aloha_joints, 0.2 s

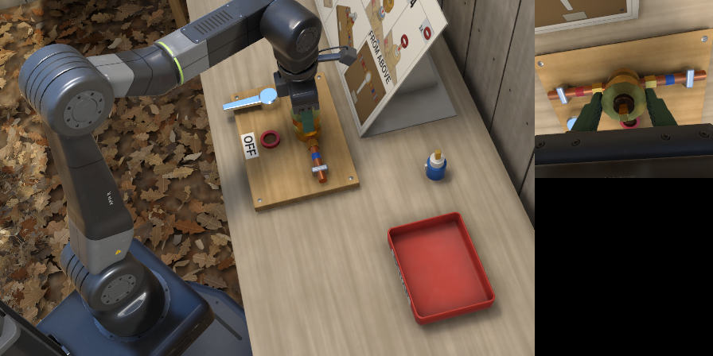R joints 6 22 76 0 81 -147, 517 -115 78, 0 0 -100, -63 -78 0, 55. Torso joints 260. Base. Camera 3 -698 1090, 30 45 -84, 68 -72 -14
[0.108, 0.389, 1.334, 0.002, 1.416, -2.573, 0.50, 0.260, 0.000, 0.000, 0.000]

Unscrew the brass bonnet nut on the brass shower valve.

[0.108, 0.391, 1.333, 0.002, 1.416, -2.587, 0.41, 0.260, 0.000, 0.000, 0.000]
